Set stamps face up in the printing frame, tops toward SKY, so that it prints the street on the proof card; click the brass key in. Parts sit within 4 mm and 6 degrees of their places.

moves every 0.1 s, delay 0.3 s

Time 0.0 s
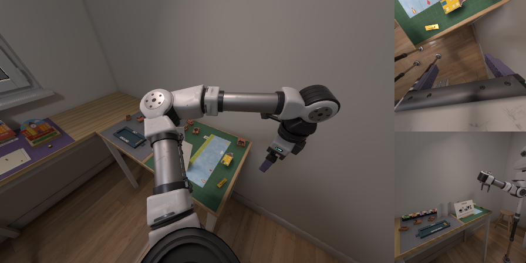C540 R561593320499599514571491570110e473546326

hold
B501502500
B504506500
B509511501
B513517501
B518523501
B521529501
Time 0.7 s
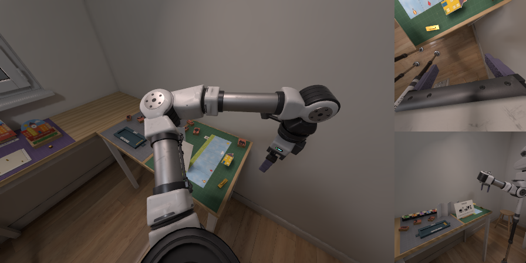C540 R561593320499599514571491570110e473546326

B524533501
B527537501
B530540502
B531542502
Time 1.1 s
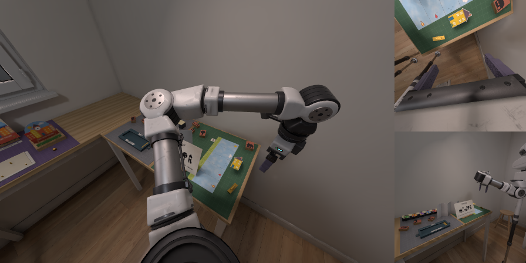C540 R561593320499599514571491570110e475546325

B532543502
B532543502
B532543502
B532542502
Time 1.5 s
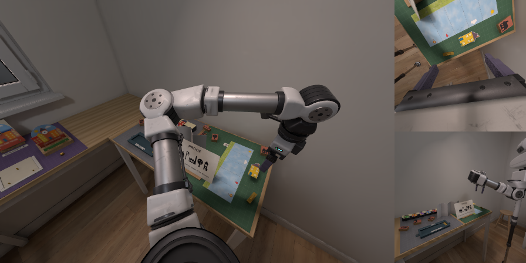C540 R562593320499599514571491570110e475546324

B530541501
B528538501
B525534501
B522530502
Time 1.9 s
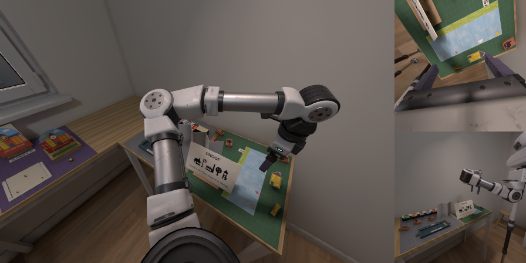C540 R562593320499599514571491570110e475546325

B519525501
B515520501
B511514501
B506508501
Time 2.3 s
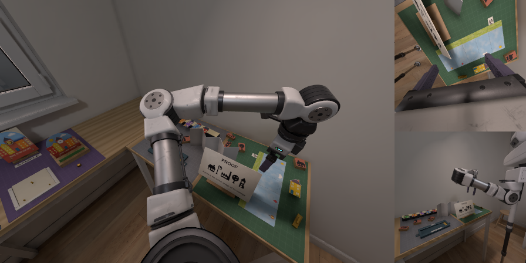C540 R561593320500599513571491570110e474546325

hold
hold
hold
hold
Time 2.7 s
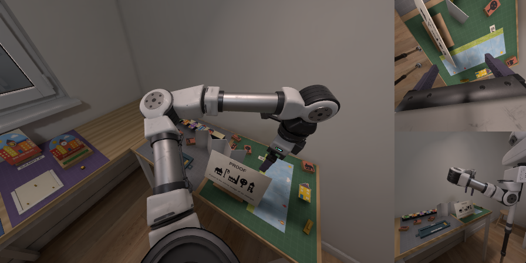C540 R562593320500599513571491570110e473546326

hold
R498501508500500499466
R495502518499500498500
R492503532499499496500
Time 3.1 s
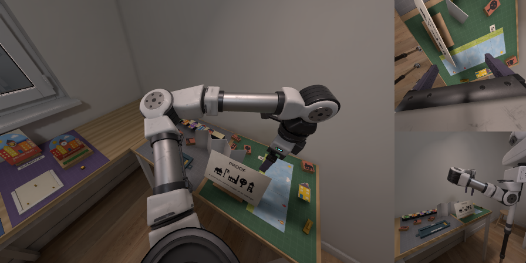C540 R562593320499599514571491570110e473546326

R489505543500498493500
R487506551502498492500
R485506555504498492500e477521497
R485505557504498494500
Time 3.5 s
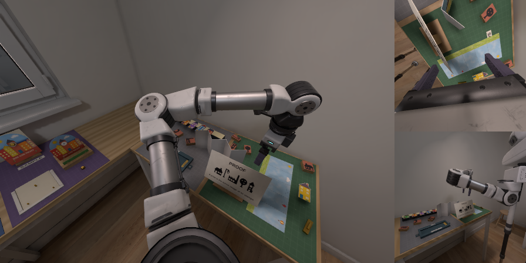C540 R559594329503599512570489571110e469549326

R485506557504497495500
R486511555502496497500
R486518552498497498500
R488527546493498497500
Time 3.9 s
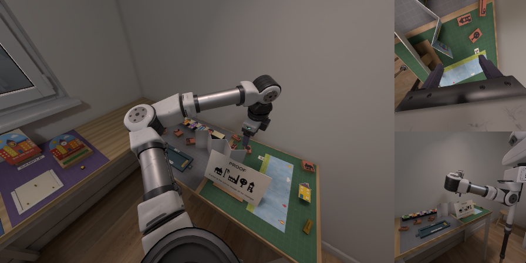C540 R554596352513598516566479572077e459557325

R490537539488498496500
R494546527483498494500
R497552518481499493500
R500551509482500494500
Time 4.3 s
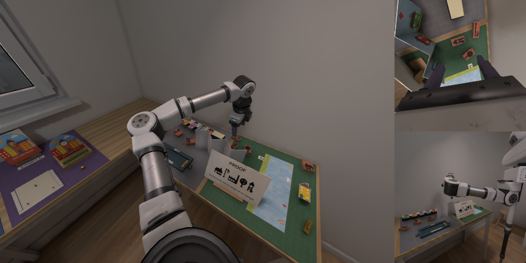C540 R549605373517598511562481576076e458563326

R501544503486500495500e511534504
R502532500491500496500
R501521499495500498500
R501512499
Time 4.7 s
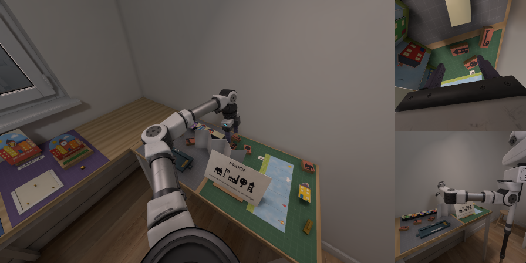C540 R548626379525596486560497580076e463578329

R500506500
hold
hold
R500500500
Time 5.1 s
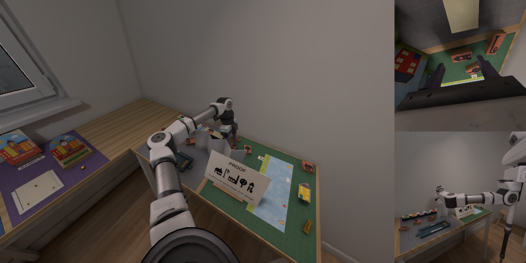C540 R548634379527594479560501580076e466586330

hold
R501501500
R504507499500500499500
R507514499
R507517498
R505515498500500500460
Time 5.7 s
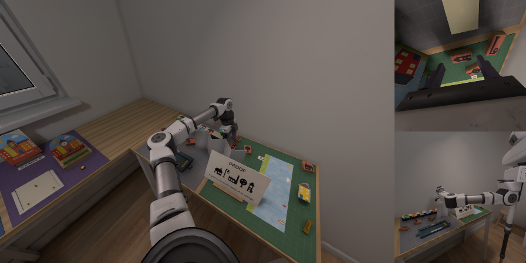C540 R548635379527594479560500580076e466586330

R503510498501500500460
R502505499501500500460
hold
R500500500
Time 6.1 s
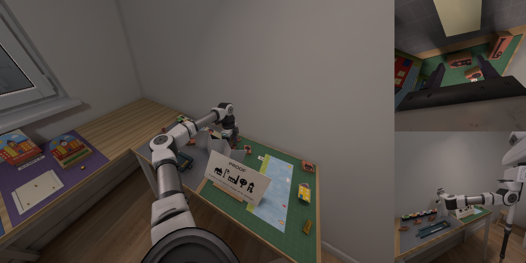C540 R551641378528594479560500580076e467590330

R500500500500500500460
R500500500500500500490
R500500500500500500490
R500500500500500500490
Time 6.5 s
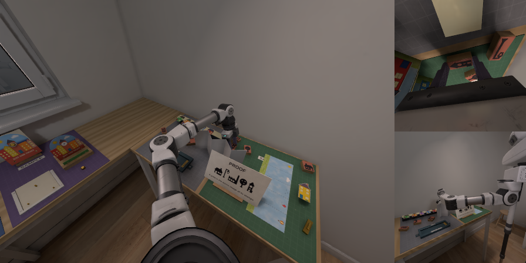C540 R551642378528594480560499580055e467590330

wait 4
R500492500
R500482500500501500500
R499469501504506501500
R497461501509512502500
R493452502515518503500
R488448503520523504500
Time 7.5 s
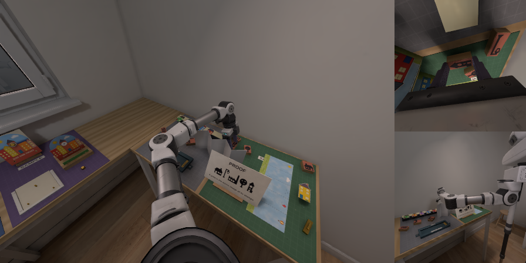C540 R551637378528594480561499579055e467588330

R481447503522527506500
R475451502523530507500e477470488
R468456502522532509500e473476485
R461463502521533511500e468480481
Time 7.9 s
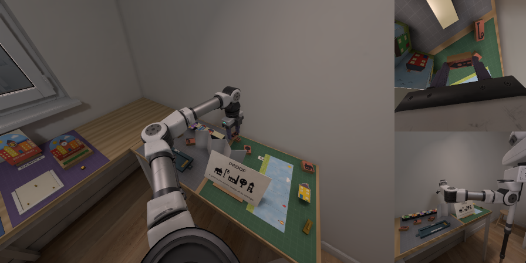C540 R547617379520598497581486557055e464576329

R455472501519533513500e464483477
R451481500516534514500
R449489499513535515500
R448495498510536517500
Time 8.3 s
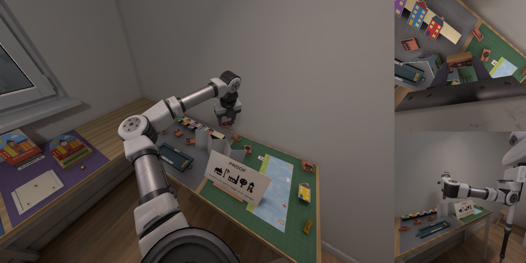C540 R533600380511597521599487509055e453565324

R447501498506537518500
R447505497503537518500
R447508496499536518500
R447509495497536518500
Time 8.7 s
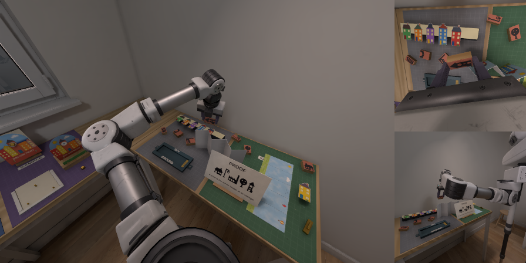C540 R512595380504594535591511459055e437561312

R447510495494537519500
R447512495492537519500
R447515495491536518500
R447519495490535518500
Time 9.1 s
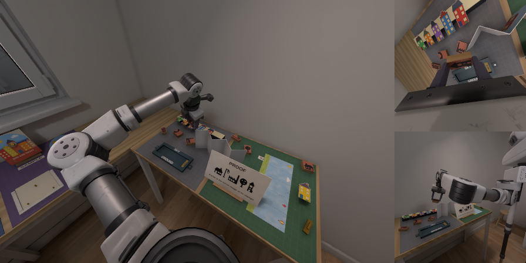C540 R490599379499594533553529420055e426562301

R447523495490534518500
R450528495490532517500e490507486
R456535496491530516500
R463541497491527514500
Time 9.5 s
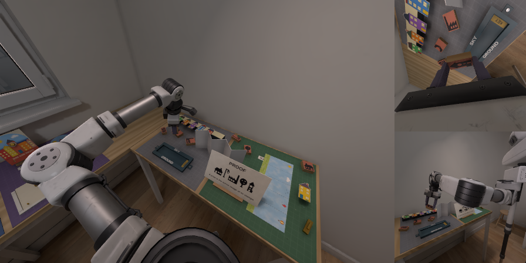C540 R467606377488596524499524403055e420562293

R474541498493522512500
R484536499495517509500
R493527499497511506500
R497518500499506503500
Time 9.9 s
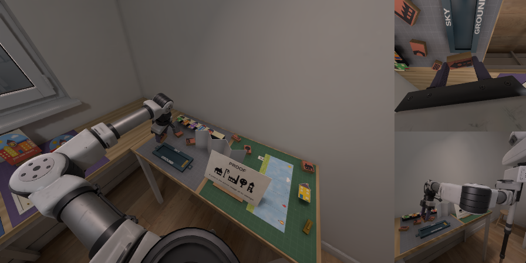C540 R450621376476595519456507411055e416566288

R500510500500503501500
R500505500
R500502500
hold
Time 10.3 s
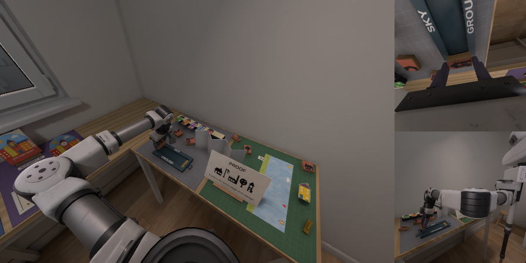C540 R447631376472594520443500418055e415569287

hold
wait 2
R501506502
R501513504
R501516503
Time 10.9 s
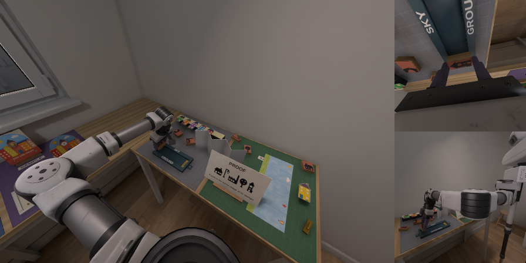C540 R447632376472594520443500418055e415570287

R500514502
R500511501
R499509501
R498507501
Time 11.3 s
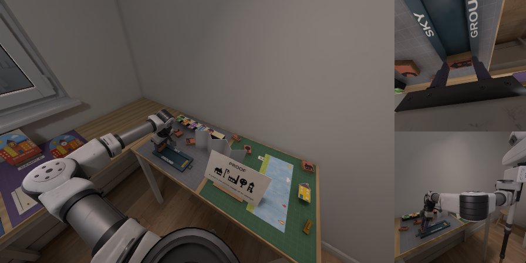C540 R447637377472594520443500418055e416572288

R497505502
hold
hold
R498501501500500501521
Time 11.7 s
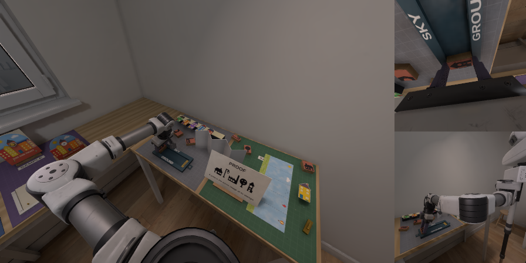C540 R447641377472594520443500418055e416574289

hold
hold
hold
hold
hold
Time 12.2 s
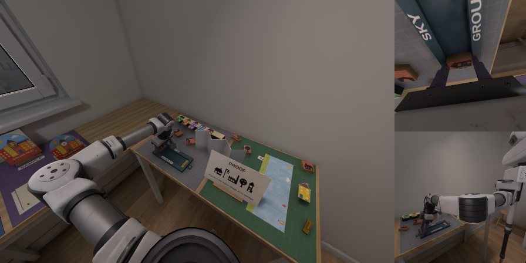C540 R446641377472594519443500418062e416574289

R500498500
R500492500
R501482500e500495499
R506470500501500498500
R513460500501499495500
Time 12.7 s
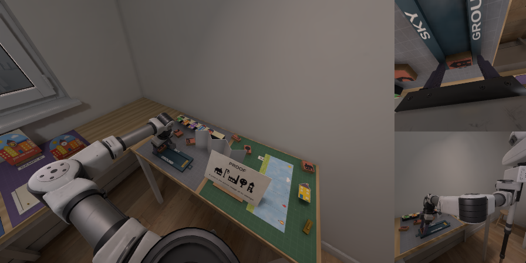C540 R446641377472594519443500418076e416574289

R525456501502498493500
R536459501502498492500
R545465501503498491500
R549470502504498491500
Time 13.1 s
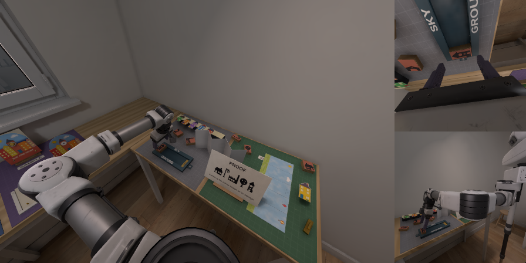C540 R449629377475595520443502418076e416569288

R552475502505498490500
R554478502506497490500e510501516
R556482502506497491500
R556484502506497492500
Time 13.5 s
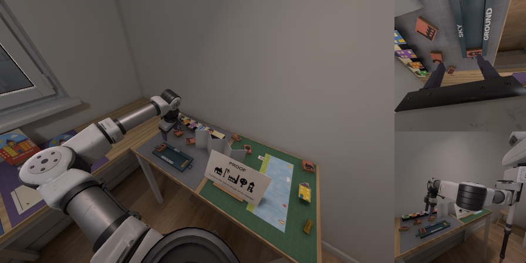C540 R466614378486596524447513416076e419564292

R557486502506497492500
R557487502505497492500
R557489501502496493500
R557490501500496493500
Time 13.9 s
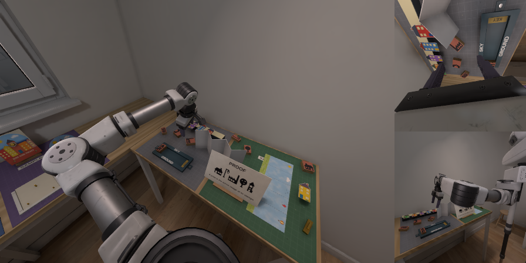C540 R489606378497595531453526416076e424564299

R557491500498497493500
R557493500496497493500
R557497499493497493500e539502529
R558503498491497493500e541506528
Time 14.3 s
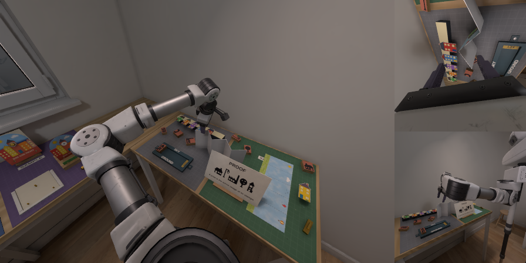C540 R513601378505594535461534414076e434561310

R557510497489497493500e542509526
R555516497488497492500e540514523
R551525497487498491500
R545534497487498491500
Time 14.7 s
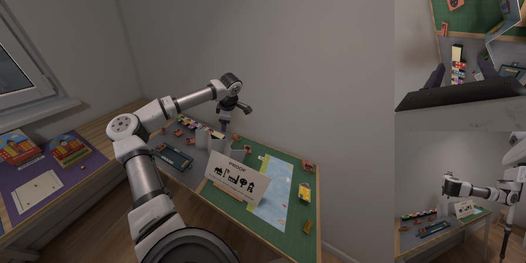C540 R537600377512596526468529410076e450561321

R536543497487498492500
R529547497488499492500
R519546498490499493500
R512541498492499494500
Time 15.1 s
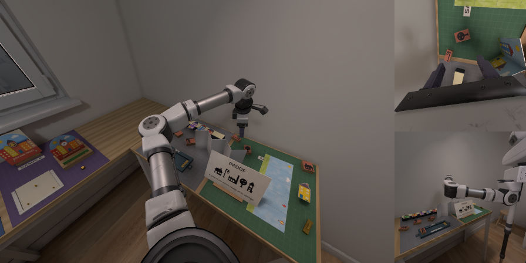C540 R558610376522597509474514405076e466570330

R506531499495499496500
R503520499
R501510500500500499500
R500506500
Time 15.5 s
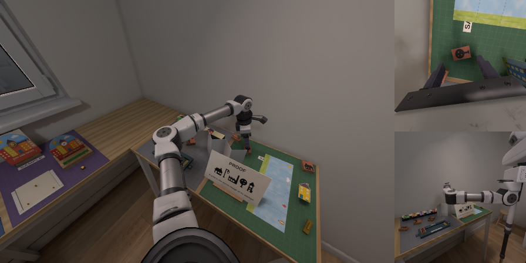C540 R567628374531595494476502403076e471583332

hold
hold
hold
R504506498
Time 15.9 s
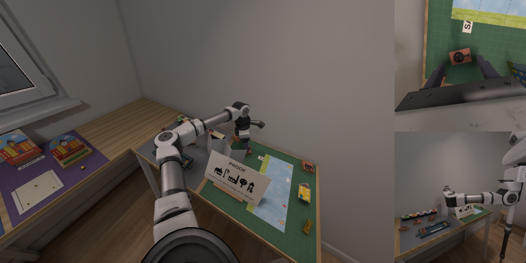C540 R568634374533594492477500403076e471587331

R508514497499500500500
R509517497
R506515499500500500460
R503510499500500500460
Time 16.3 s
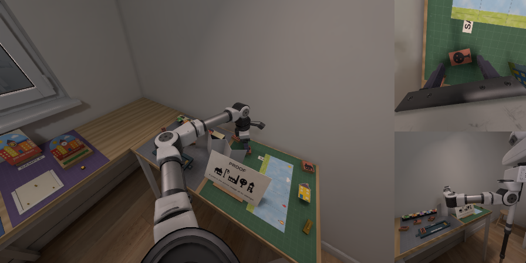C540 R569636374533594492477500403076e471587331

R502505500500500500460
hold
R500500500500500500460
R500500500500500500460
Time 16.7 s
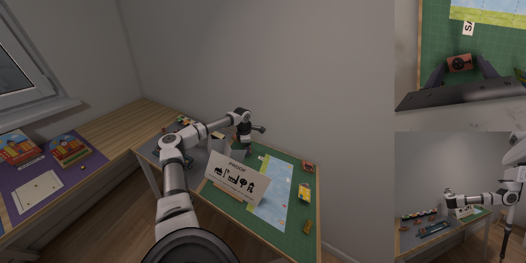C540 R571641373533594491477499403076e474590332

R500500500500500500490
R500500500500500500490
R500500500500500500490
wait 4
R500491500
R500480500
R498466500502500501500
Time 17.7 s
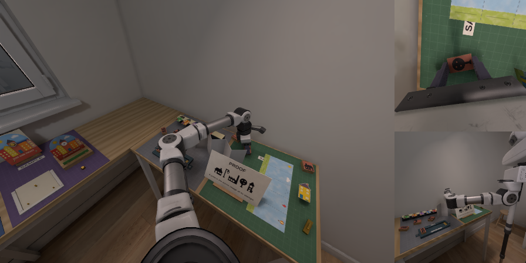C540 R571642373533594492477500403055e474590332

R496456500504501502500
R491447501507502503500
R485445501509502504500
R476447502511502505500e483469494
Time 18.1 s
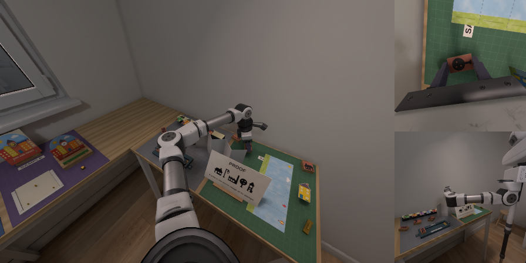C540 R571634373533594492477500403055e474586332

R468452502512502505500
R459460502513502507500
R451467502513502508500
R446476502513502509500
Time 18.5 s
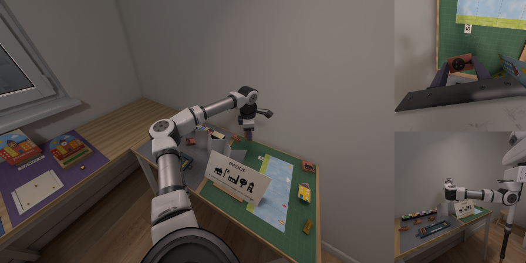C540 R565612374528596504474512404055e469573331

R442485502513502509500
R440493502511502510500
R440497501509503509500
R440502500505503508500
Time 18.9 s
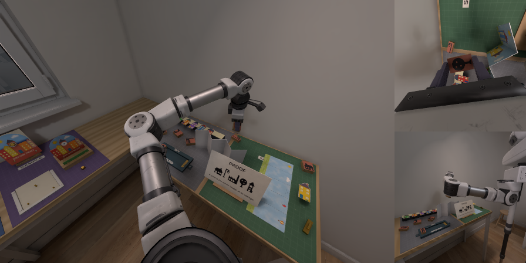C540 R546598375518596522469527409055e455562324

R440506499502503507500e465506472
R441508499498504506500
R442509498495505504500
R443511497492505501500
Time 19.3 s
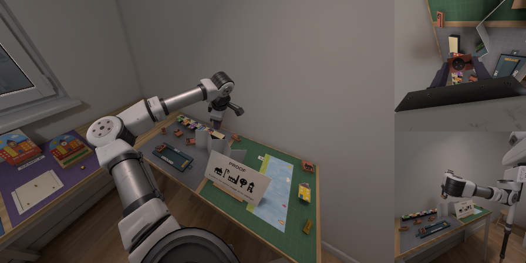C540 R521596376508594534462535414055e438559313

R443513496489505498500
R444515495486505496500
R446518494484505495500
R449522494484505493500
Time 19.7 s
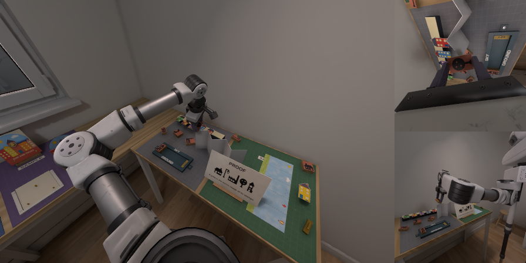C540 R496600375505596528454528416055e426564301

R451527495484506492500
R455533495485505492500
R461538495486505492500e499518499
R471541496489504493500e500514501
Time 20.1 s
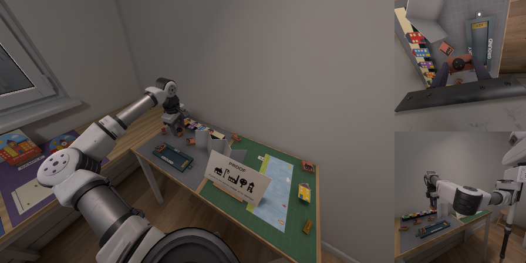C540 R474607374514599507449513415055e419571294

R480539498492503494500e501513501
R490531499495502497500
R496522499497501499500
R499512500
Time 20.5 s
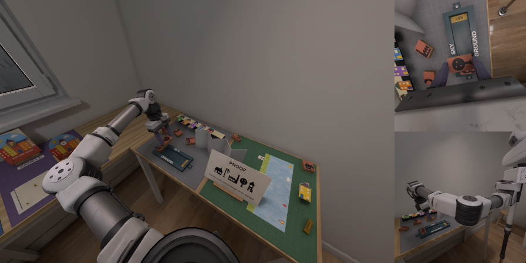C540 R458622372525596486444502417055e418578293

R500506500
R500502500
hold
hold
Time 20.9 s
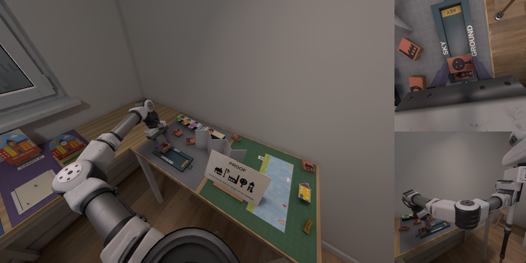C540 R455632371528594480443500418055e419582294

hold
R500506501
R499511501
R499513501
R499511500
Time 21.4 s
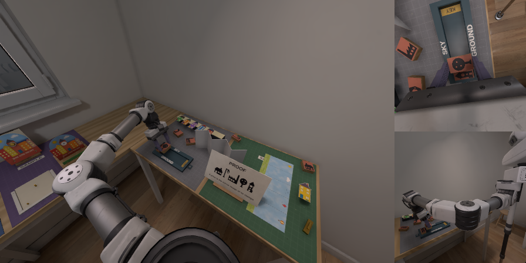C540 R455633371528594480443500418055e419582294

R499510500
R499509501
R498507502
R497504502
